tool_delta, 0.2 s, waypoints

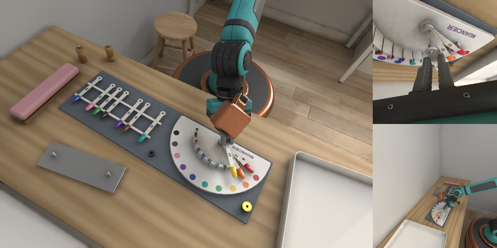R 159 575 326, 9 83 -56, 99 0 16, 11. Camera 653, 6 84 54, 100 -7 0

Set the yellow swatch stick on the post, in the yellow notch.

R502500502500500500496
